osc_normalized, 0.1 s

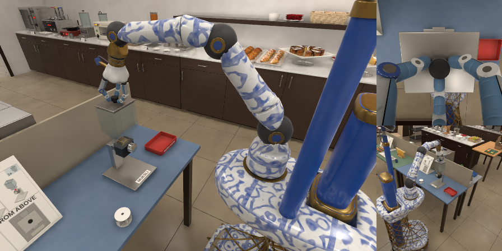R 632 200 414, 30 3 -95, -36 -92 -15, 28, tips 0 -23 147, 20 11 147, -18 11 147. Base. Camera -39 641 761, 49 -69 -54, -81 -58 0

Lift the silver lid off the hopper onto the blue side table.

[0.000, 0.000, 0.002, 0.000, 0.000, 0.000, 0.85, 0.000, 0.007, -0.003, -0.009, -0.003, -0.004, 0.007, -0.007, -0.004, 0.000, 0.000, 0.000]
